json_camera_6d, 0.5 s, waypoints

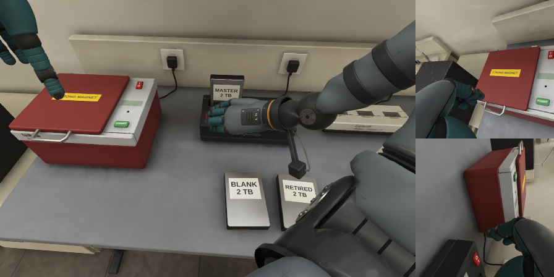R 70 -32 539, -2 -2 100, -100 1 -2, 96, tips 15 -17 120, 21 107 124, 4 111 123, -13 112 119, -27 104 102. L -219 -92 276, 0 65 76, 66 57 -49, 96, tips 15 12 123, 21 -106 124, 4 -106 125, -13 -107 122, -28 -104 102. Camera 1333, 0 -65 -76
{"right": {"position": [0.070, -0.032, 0.539], "rotation": [0.011, 1.000, 0.019, -1.000, 0.011, -0.019], "gripper": 0.096, "thumb": [0.015, -0.017, 0.120], "index": [0.021, 0.107, 0.124], "middle": [0.004, 0.111, 0.123], "ring": [-0.013, 0.112, 0.119], "little": [-0.027, 0.104, 0.102]}, "left": {"position": [-0.219, -0.092, 0.276], "rotation": [0.751, -0.501, 0.430, 0.660, 0.570, -0.490], "gripper": 0.096, "thumb": [0.015, 0.012, 0.123], "index": [0.021, -0.106, 0.124], "middle": [0.004, -0.106, 0.125], "ring": [-0.013, -0.107, 0.122], "little": [-0.028, -0.104, 0.102]}}

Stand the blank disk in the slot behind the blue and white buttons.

{"right": {"position": [0.090, 0.065, 0.493], "rotation": [0.003, 0.825, -0.566, -1.000, -0.005, -0.012], "gripper": 0.096, "thumb": [0.015, -0.017, 0.120], "index": [0.021, 0.111, 0.121], "middle": [0.004, 0.111, 0.123], "ring": [-0.013, 0.112, 0.119], "little": [-0.027, 0.107, 0.100]}, "left": {"position": [-0.219, -0.092, 0.276], "rotation": [0.751, -0.502, 0.429, 0.660, 0.571, -0.488], "gripper": 0.096, "thumb": [0.015, 0.012, 0.123], "index": [0.021, -0.106, 0.124], "middle": [0.004, -0.106, 0.125], "ring": [-0.013, -0.107, 0.122], "little": [-0.028, -0.104, 0.102]}}
